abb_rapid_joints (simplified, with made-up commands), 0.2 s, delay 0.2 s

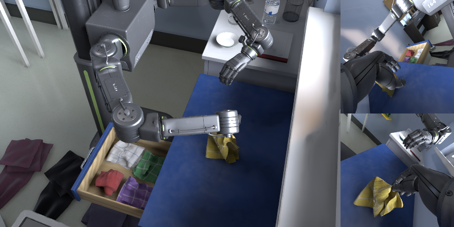R joints 88 56 -88 80 127 -76 -72, 532 -255 261, 0 6 -100, -1 100 6, 0, tips 13 37 105, 18 47 106, 3 42 107, -11 38 102, -23 40 92. L joints 94 18 -99 68 -27 74 94, 486 -44 294, -19 -28 -94, 54 77 -34, 29, tips 13 -18 104, 18 -60 105, 3 -60 105, -10 -60 102, -23 -62 92. Torso joints 567. Base. Camera 606 -992 1217, -23 60 -77, 95 32 -3
T_ROB_R: MoveAbsJ [88.5,56.5,-88.1,80.0,127.0,-75.6,-72.1], v10, fine, tool0;
T_ROB_R: g_MoveTo 0.0;
T_ROB_R: Set_thumb [13.3,36.5,105.4];
T_ROB_R: Set_index [17.8,47.1,105.6];
T_ROB_R: Set_middle [3.5,42.4,107.0];
T_ROB_R: Set_ring [-10.8,37.7,101.8];
T_ROB_R: Set_little [-23.2,40.2,91.6];
T_ROB_L: MoveAbsJ [94.3,17.7,-98.8,68.3,-26.5,74.4,93.7], v10, fine, tool0;
T_ROB_L: g_MoveTo 29.4;
T_ROB_L: Set_thumb [12.8,-18.1,104.3];
T_ROB_L: Set_index [17.7,-60.3,105.3];
T_ROB_L: Set_middle [3.2,-59.8,104.9];
T_ROB_L: Set_ring [-10.2,-60.3,101.8];
T_ROB_L: Set_little [-23.0,-62.1,92.1];
Set_torso [566.7];
Set_base [0.0,0.0,0.0];

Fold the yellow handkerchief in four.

T_ROB_R: MoveAbsJ [89.3,62.0,-86.2,84.7,129.0,-77.0,-70.6], v150, fine, tool0;
T_ROB_R: Set_thumb [15.3,61.3,94.8];
T_ROB_R: Set_index [16.9,34.5,100.4];
T_ROB_R: Set_middle [4.1,32.9,102.2];
T_ROB_R: Set_little [-22.7,40.4,91.2];
T_ROB_L: g_MoveTo 29.3;
T_ROB_L: Set_thumb [12.8,-18.4,104.1];
T_ROB_L: Set_index [17.9,-60.1,105.6];
T_ROB_L: Set_middle [3.1,-60.0,104.7];
T_ROB_L: Set_little [-22.9,-62.3,92.1];
Set_base [-0.2,-0.1,0.0];
